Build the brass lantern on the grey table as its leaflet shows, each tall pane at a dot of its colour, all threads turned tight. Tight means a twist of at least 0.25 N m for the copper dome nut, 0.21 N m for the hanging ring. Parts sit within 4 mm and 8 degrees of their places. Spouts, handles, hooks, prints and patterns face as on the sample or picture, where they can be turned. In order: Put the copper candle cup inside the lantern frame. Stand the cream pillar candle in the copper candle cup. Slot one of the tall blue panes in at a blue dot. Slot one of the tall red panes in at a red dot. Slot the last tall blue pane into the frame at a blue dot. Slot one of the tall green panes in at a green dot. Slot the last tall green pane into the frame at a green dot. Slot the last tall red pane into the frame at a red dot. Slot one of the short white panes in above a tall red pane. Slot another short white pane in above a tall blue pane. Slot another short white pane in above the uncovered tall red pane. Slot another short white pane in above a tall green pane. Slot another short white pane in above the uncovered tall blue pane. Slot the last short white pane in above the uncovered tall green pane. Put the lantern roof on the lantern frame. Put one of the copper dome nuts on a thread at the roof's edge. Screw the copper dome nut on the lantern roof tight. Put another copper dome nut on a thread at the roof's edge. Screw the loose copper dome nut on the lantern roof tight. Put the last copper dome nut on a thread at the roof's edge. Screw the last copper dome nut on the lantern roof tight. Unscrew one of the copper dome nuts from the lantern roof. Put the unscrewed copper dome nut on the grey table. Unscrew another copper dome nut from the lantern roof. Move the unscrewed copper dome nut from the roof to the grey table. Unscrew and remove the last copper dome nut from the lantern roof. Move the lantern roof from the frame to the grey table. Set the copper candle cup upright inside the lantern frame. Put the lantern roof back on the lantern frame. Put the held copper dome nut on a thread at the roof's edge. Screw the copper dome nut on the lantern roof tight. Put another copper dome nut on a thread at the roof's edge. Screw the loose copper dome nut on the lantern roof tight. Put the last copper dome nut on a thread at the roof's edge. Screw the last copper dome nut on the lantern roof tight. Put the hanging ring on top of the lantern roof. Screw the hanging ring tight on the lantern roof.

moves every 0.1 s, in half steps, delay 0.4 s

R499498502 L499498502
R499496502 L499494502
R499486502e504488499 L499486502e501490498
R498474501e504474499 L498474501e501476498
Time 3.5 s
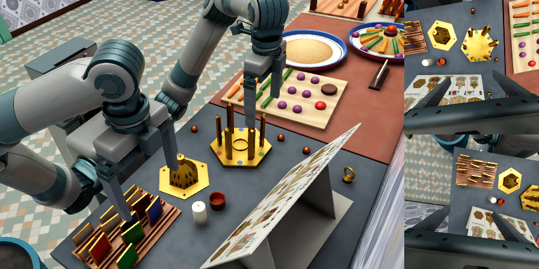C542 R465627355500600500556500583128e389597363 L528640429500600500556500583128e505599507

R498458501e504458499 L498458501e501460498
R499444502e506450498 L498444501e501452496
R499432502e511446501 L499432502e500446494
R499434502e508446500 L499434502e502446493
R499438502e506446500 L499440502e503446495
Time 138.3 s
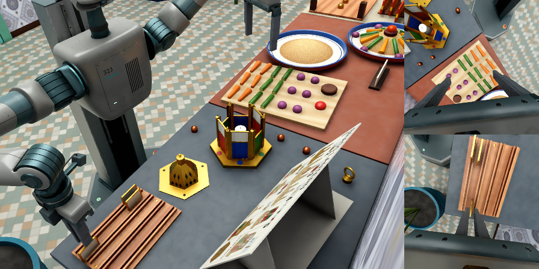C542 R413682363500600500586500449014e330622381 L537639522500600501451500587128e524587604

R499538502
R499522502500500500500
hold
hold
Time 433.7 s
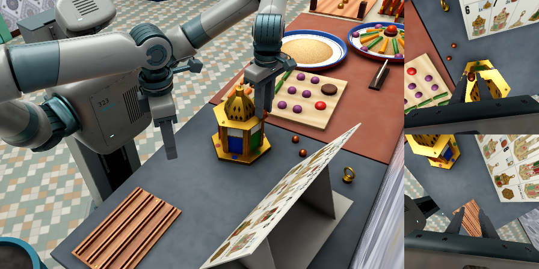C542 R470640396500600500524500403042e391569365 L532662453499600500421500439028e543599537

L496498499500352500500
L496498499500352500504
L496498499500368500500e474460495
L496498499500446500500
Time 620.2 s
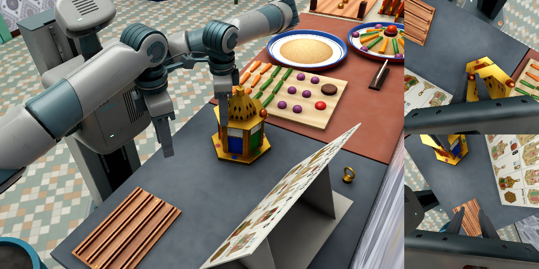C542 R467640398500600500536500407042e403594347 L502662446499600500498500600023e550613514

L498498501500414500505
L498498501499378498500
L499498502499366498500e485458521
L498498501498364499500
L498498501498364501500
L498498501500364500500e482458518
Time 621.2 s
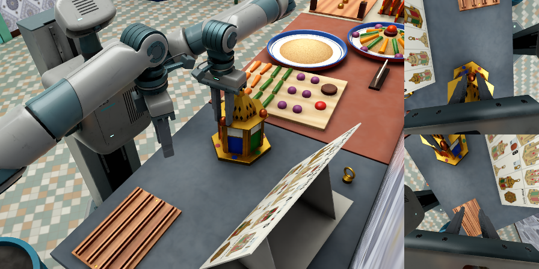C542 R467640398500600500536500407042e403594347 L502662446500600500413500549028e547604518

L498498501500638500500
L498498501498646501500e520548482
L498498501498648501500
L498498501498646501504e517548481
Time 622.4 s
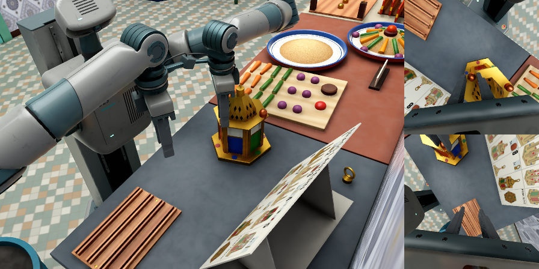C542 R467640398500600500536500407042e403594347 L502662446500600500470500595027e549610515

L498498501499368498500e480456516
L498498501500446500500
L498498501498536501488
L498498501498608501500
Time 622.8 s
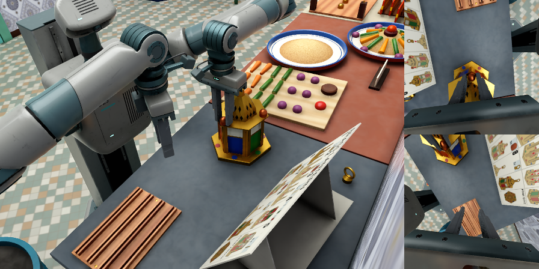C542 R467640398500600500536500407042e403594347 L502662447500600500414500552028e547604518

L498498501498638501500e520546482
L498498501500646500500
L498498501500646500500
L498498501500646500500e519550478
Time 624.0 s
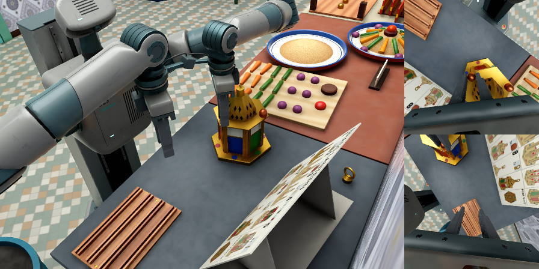C542 R467640398500600500536500407042e403594347 L502662446500600500470500595028e549610515

L498498501500368500500e480456516
L498498501500442500500
L498498501499530498488
L498498501498598499500
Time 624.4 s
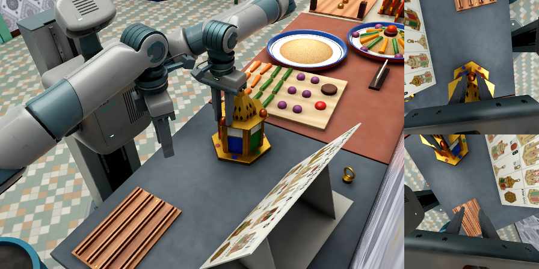C542 R467640398500600500536500407042e403594347 L502662447500600500410500543028e546602519

L498498501498628501500e520546484
L498498501498636501500
L498498501500638500500
L498498501500638500504e517544479
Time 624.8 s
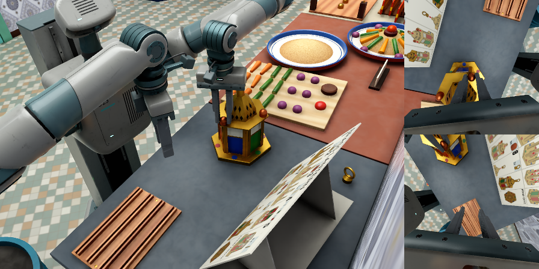C542 R467640398500600500536500407042e403594347 L502662447500600500404500527023e545600520

L498498501498630501500
L499498502498596501500
hold
hold
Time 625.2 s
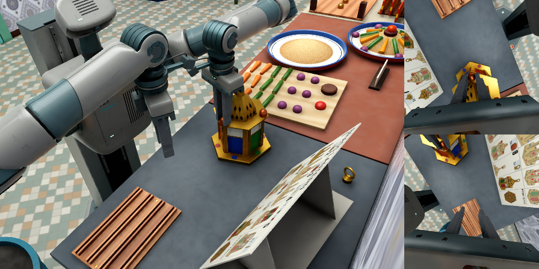C542 R467640398500600500536500407042e403594347 L502662447500600500449500586023e548607517

hold
hold
hold
hold
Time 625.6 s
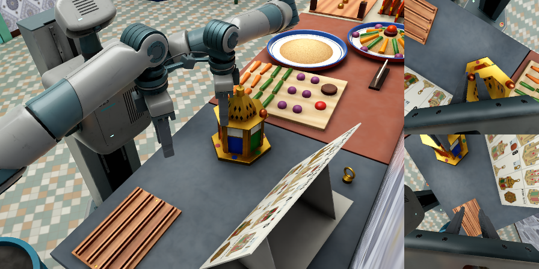C542 R467640398500600500536500407042e403594347 L502662447499600499496501600022e550613515

hold
L496498501502458499510
L496498501502412499505e490470509
L498498501500372500500
L498498501500368500500
L499498502500402500500
hold
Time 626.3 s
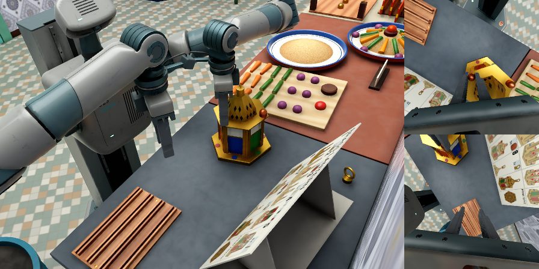C542 R467640398500600500536500407042e403594347 L502662447499600500494500600033e550612515

hold
hold
hold
L498498501499500498485
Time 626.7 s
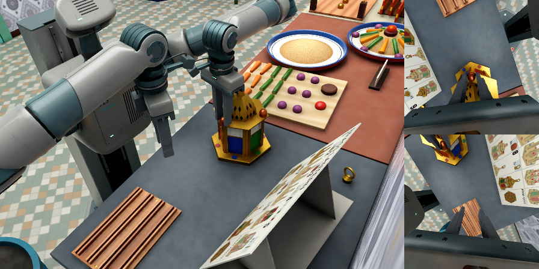C542 R467640398500600500536500407042e403594347 L502662447499600500432500573027e548606517

hold
hold
hold
L498500501500506500500
L498500501500532500500e503508497
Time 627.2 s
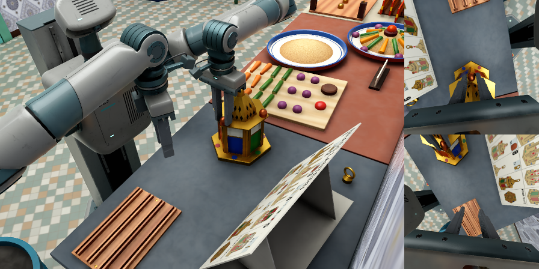C542 R467640398500600500536500407042e403594347 L502662447500600500426500567027e547606518

L498500501500564500500
L498498501500590500500
L498498501500596500500
L498498501500572500500
hold
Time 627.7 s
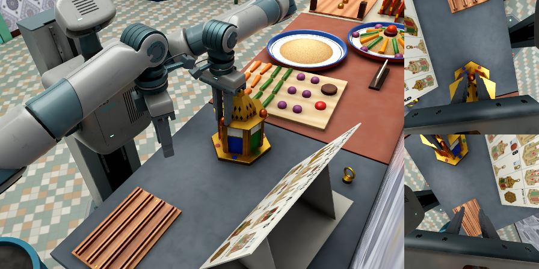C542 R467640398500600500536500407042e403594347 L502662447500600500431500572022e548606517

L498500501500520500500
hold
hold
hold
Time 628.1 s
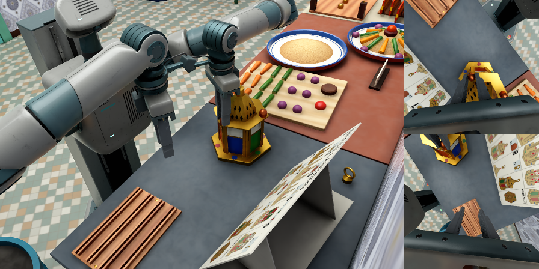C542 R467640398500600500536500407042e403594347 L502662447500600500469500595023e549610515

L498500501500504500510
L498500501500504500506
hold
hold
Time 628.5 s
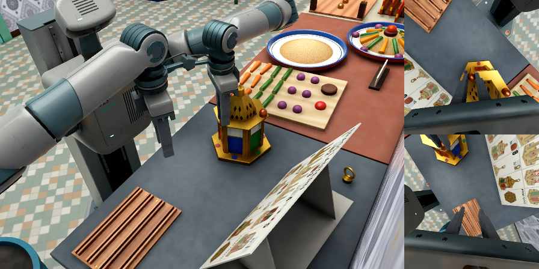C542 R467640398500600500536500407042e403594347 L502662447500600500472500596022e549611515

L497486503
L496468501e494482502
L498438501e486464502
L501406498
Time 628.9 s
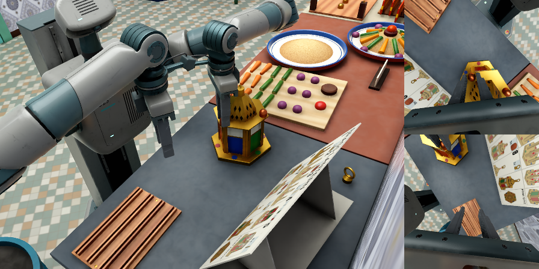C542 R467640398500600500536500407042e403594347 L502662446500600500474500596028e549611515

L512394497498496501518e476444509
L525406493496490501500e475442522
L543432490495480504500e481460530
L557460488493468504500e493484533
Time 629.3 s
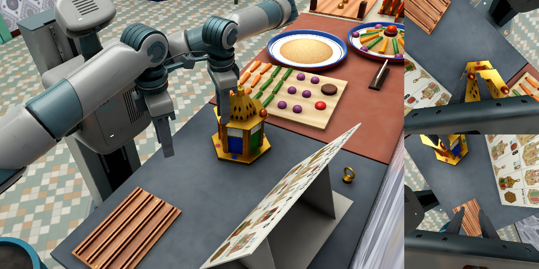C542 R467640398500600500536500407042e403594347 L502658446499600500474500597028e548608515

L568480485491460505500e505506532
L577496485489456505500e511518532
L582504483489454505500e513524530
L586508482490454507500e512526528
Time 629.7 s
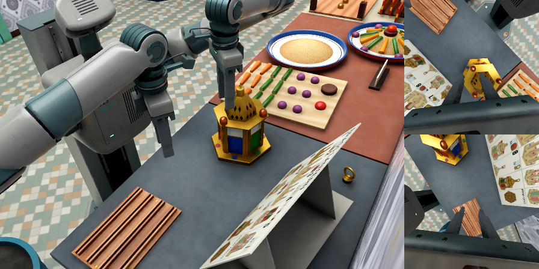C542 R467640398500600500536500407042e403594347 L506643445499600498470501595046e545599518

L588508481490454507500
L588506481489454505500
L586508482489452505500
L586510480489452505500
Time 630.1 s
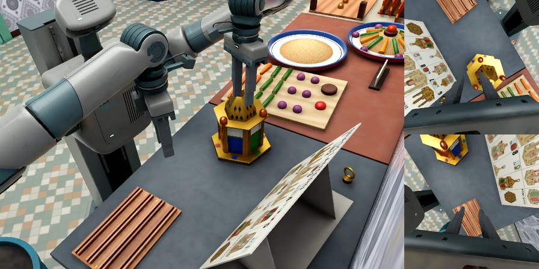C542 R467640398500600500536500407042e403594347 L520641442496600492445505583046e546602525

L586514480489454505500
L586516480489454505500
L590520479489454505500
L596524479490454507500e507518504
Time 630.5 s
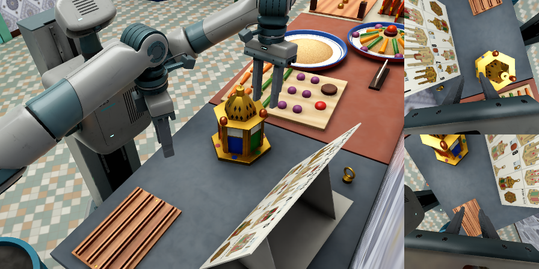C542 R467640398500600500536500407042e403594347 L533643439495599486427506568046e547605528

L601532476489454505500e510522497
L605538475489454505500e511528495
L607542474489454505500e517544485
L607548474489454505500e515542481
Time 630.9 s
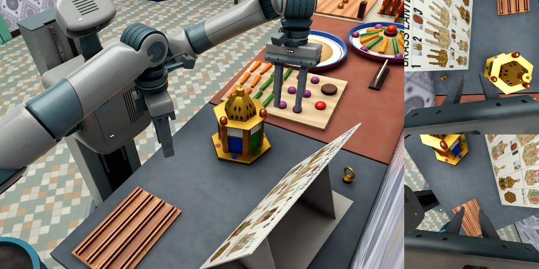C542 R467640398500600500536500407042e403594347 L547645436496598478411506546046e549609530

L604552473489454505500
L595556469489454505500
L581564465491460505500
L567572456494474502500
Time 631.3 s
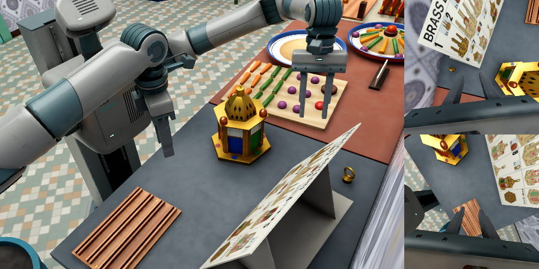C542 R467640398500600500536500407042e403594347 L567652432498596471402504518046e551615529

L549582451
L532588445
L519584449
L513568457
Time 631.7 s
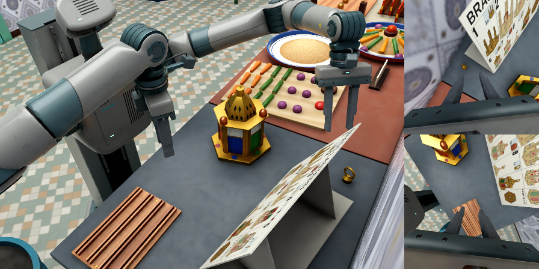C542 R467640398500600500536500407042e403594347 L582661427502594467400500495046e553619527

L506546471
L502524485
hold
hold
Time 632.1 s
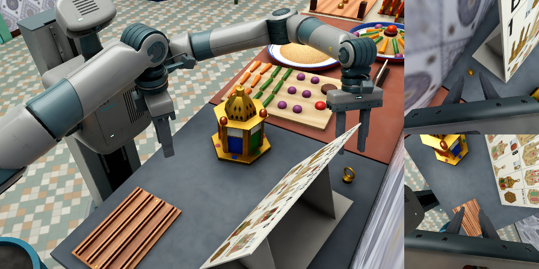C542 R467640398500600500536500407042e403594347 L589677418503594466401500490046e554628518

hold
hold
hold
L498514501
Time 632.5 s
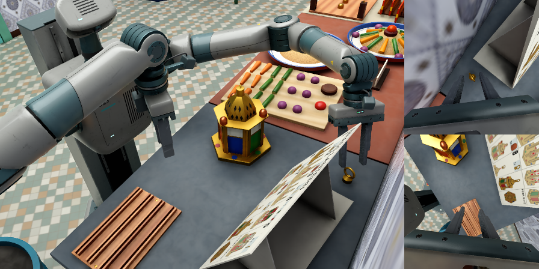C542 R467640398500600500536500407042e403594347 L590681415504594466401500490046e555629516

L498532501
L498556501
L498568501
L498568501e505530496
L499556502
L498534501500498500500
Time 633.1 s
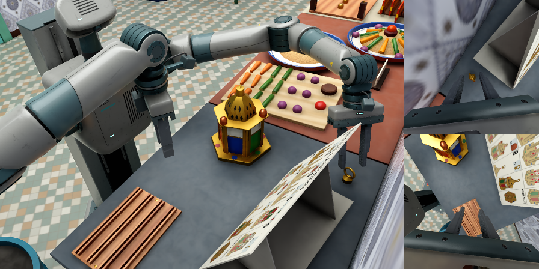C542 R467640398500600500536500407042e403594347 L590683415504594466401500490046e555630516

hold
L498504501
hold
L498498501500500500460
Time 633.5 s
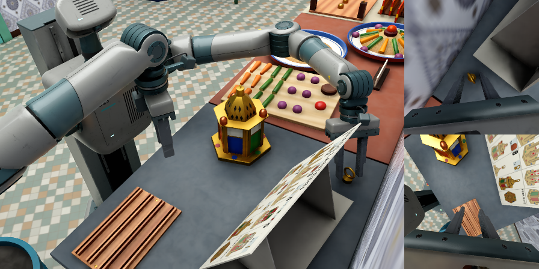C542 R467640398500600500536500407042e403594347 L590695415504594466401500490046e556636517

L498498501500500500460
L498498501500500500465
hold
hold
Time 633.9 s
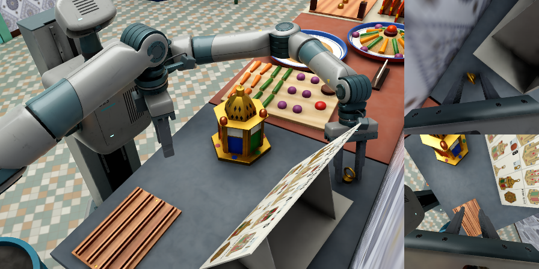C542 R467640398500600500536500407042e403594347 L590697415504594466401500489046e556636517

hold
L498478501
L497454505
L494416514
L487390529500498500500
L478376548500494500500
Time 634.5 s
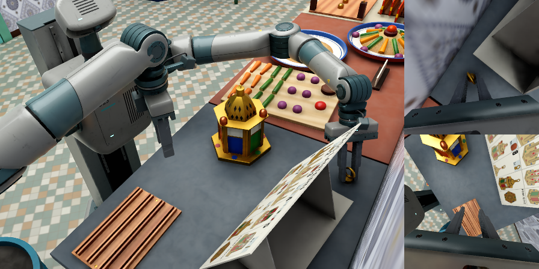C542 R467640398500600500536500407042e403594347 L590697415504594466401500489024e556636517

L470376563500490500500
L459382570500486500500
L453390567501484502500e486446560
L448404558501474502500
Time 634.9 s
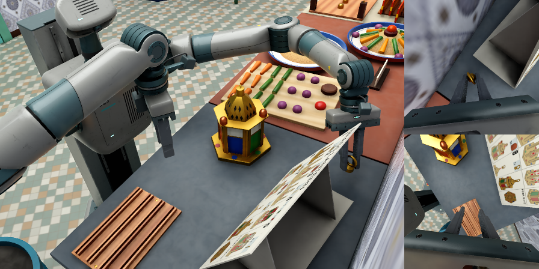C542 R467640398500600500536500407042e403594347 L589684418504594466401500488024e555631519

L447416548502464501500
L444426539502456501500
L443430533502452499500
L440432531500450500500
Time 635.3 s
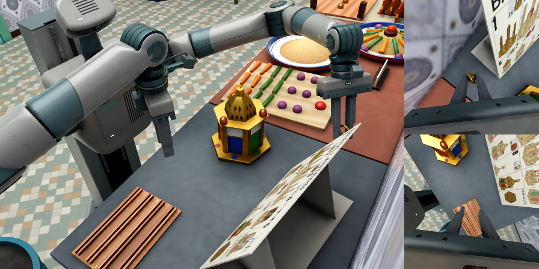C542 R467640398500600500536500407042e403594347 L582663430508594466402500478024e553620532

L438432530500450500500
L435432529500450500500
L433432529501452502500
L433434529501452502500e474442497
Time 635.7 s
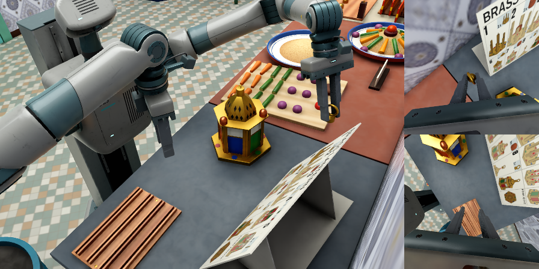C542 R467640398500600500536500407042e403594347 L574653435515594469410500457024e551614536

L433436529501450502500
L431438530500450500500
L430444530502450499500
L428450531502450499500
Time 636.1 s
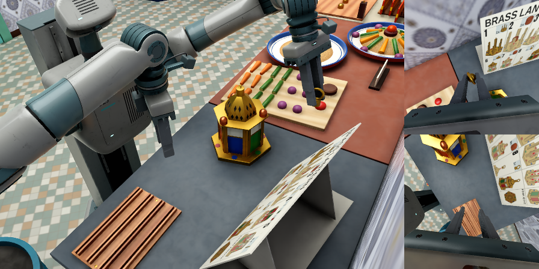C542 R467640398500600500536500407042e403594347 L564642440523594474425500433024e547606538

L428458531500450500500
L425466529500452500500
L425474529500452500500e465448487
L423480530501450502500e454436490
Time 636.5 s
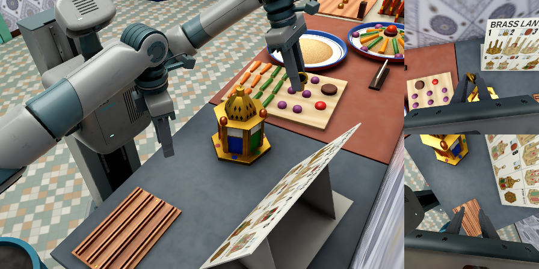C542 R467640398500600500536500407042e403594347 L553632445529594482447500415024e542597537

L423486530501450502500e448432492
L419490531501450502500e452438491
L419494531500450500500
L419496529500450500500
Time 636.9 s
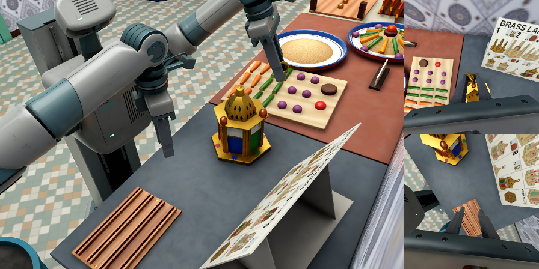C542 R467640398500600500536500407042e403594347 L541627449533594490473500404024e538588536

L421498529500452500500
L428498524501458502500
L439498521501466502500
L461498515501478502500
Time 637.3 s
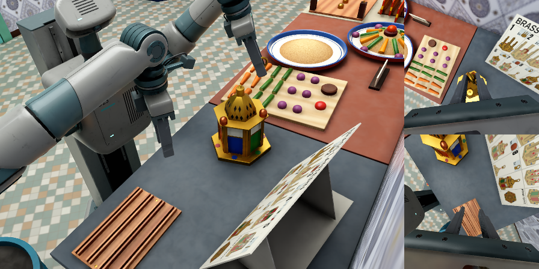C542 R467640398500600500536500407042e403594347 L527626455534594501505500400024e528576534

L479498508500488500500
L493498504
hold
hold
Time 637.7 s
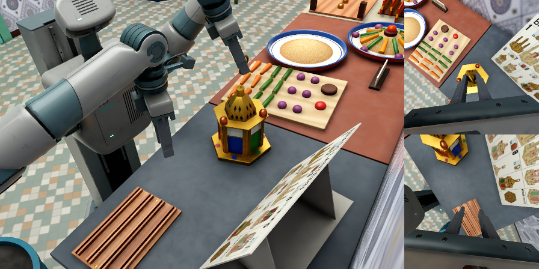C542 R467640398500600500536500407042e403594347 L517626458533594508525500403024e523571532

L498512501
L500528500
L500546500
L500554500e514512492
L498548501
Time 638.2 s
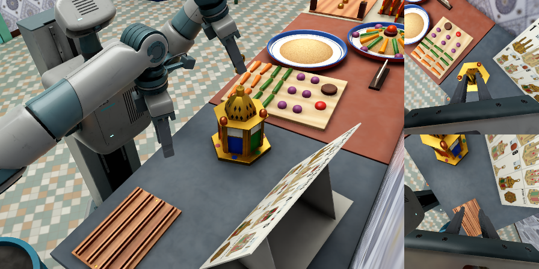C542 R467640398500600500536500407042e403594347 L516626459533594509528500404024e522570532

L496536501
L497524503500500500500
L499518502
L499512502
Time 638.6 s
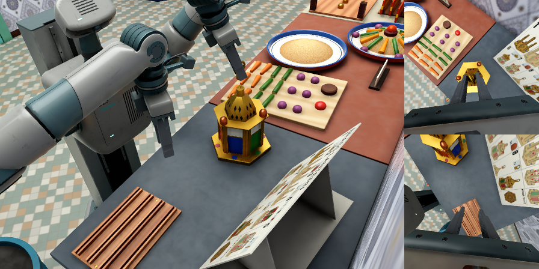C542 R467640398500600500536500407042e403594347 L516632459533594509528500404024e524572531

L498506501
hold
hold
hold
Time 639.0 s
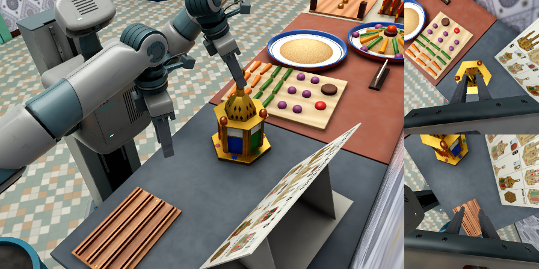C542 R467640398500600500536500407042e403594347 L516637459533594509528500404024e525573531

L498498501500500500510
L498498501500500500507
hold
hold
L498500501498500507500
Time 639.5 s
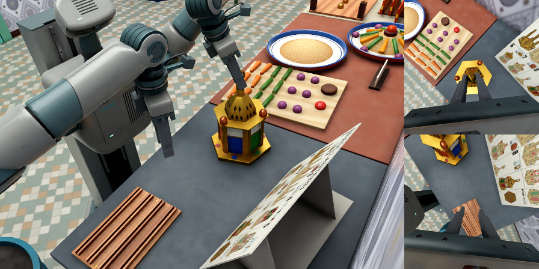C542 R467640398500600500536500407042e403594347 L516638459533594510528500404024e526573531

L498500501495500518500
L498502501492500529500
L499502502489500536500
L496504501489500541500
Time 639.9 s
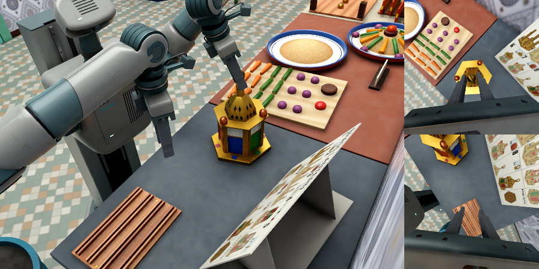C542 R467640398500600500536500407042e403594347 L516638459533594510528500404031e526573531

L496502501488500539500
L496500501490498532500
hold
hold
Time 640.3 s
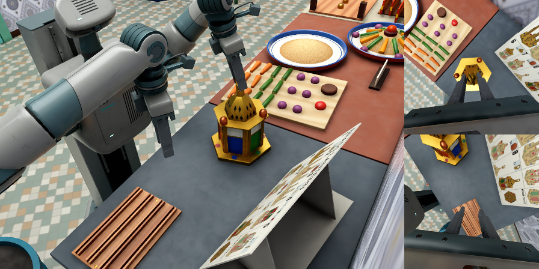C542 R467640398500600500536500407042e403594347 L516639459517598505528500404031e531580536

hold
L498498499500500500469
hold
hold
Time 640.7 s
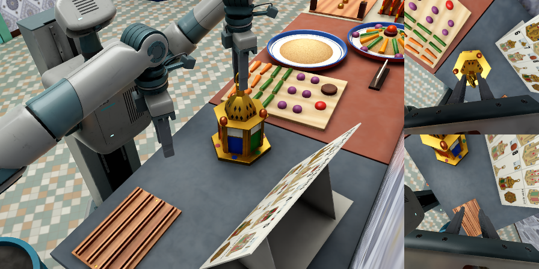C542 R467640398500600500536500407042e403594347 L516639459501600501528500404031e534585540

hold
hold
hold
L498500501500500500507
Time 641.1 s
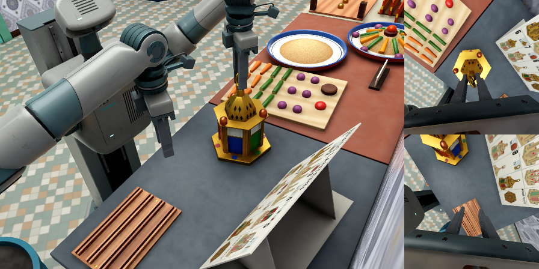C542 R467640398500600500536500407042e403594347 L516639459500600500528500404024e535585540

L498502501
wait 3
L498502501500508500500
L498502501500546500500
L498502501500588500500e520526488
L498502501500622500500
